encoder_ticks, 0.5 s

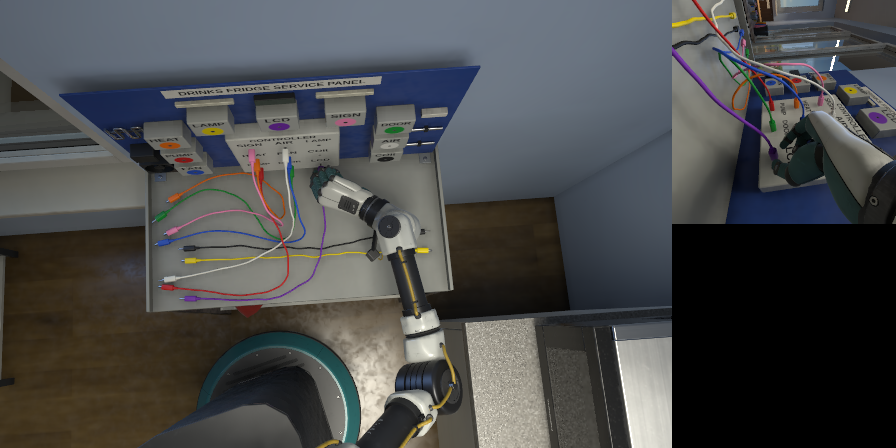R joints 7 43 84 111 -42 -120, 548 -366 99, 82 4 -56, 23 89 40, 9, tips 16 30 124, 15 65 126, 6 43 74, -10 40 66, -22 39 60. Torso joints 440. Base. Camera 236 -290 1270, 17 -6 -98, -32 -95 0
2126,2536,3007,3312,1573,687,9,16,30,124,15,65,126,6,43,74,-10,40,66,-22,39,60,440,0,0,2048

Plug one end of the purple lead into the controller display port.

2148,2503,2971,3295,1557,665,9,16,30,124,14,65,125,6,43,74,-10,40,66,-21,39,60,440,0,0,2048
